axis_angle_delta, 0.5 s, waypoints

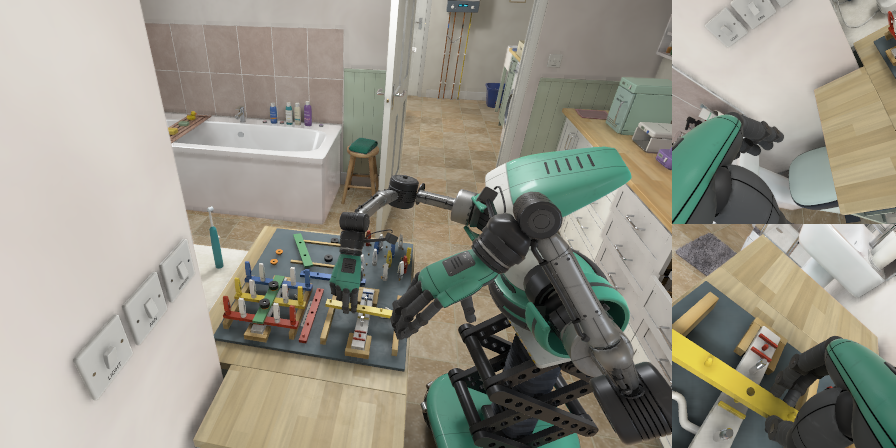R 553 -3 70, 1 0 -100, 28 96 0, 14, tips 15 32 124, 23 61 125, 5 61 125, -10 43 56, -22 42 51. L 472 346 364, 0 0 -100, -100 0 0, 96, tips 15 12 123, 21 -106 124, 4 -106 125, -13 -107 122, -28 -104 102. Base. Camera 671 795 831, -8 -84 -53, -100 9 1

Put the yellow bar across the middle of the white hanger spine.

right position: -0.1 -0.1 -0.4; rotation: 0.94 0.23 0.24 0.5; gripper: 0.0; thumb: 0.2 2.6 -1.0; index: -0.2 -1.3 -0.5; middle: 0.0 -1.3 -0.6; ring: 0.0 -0.1 0.0; little: 0.1 -0.1 0.0
left position: 0.0 0.0 0.0
base: 0.0 0.0 0.0
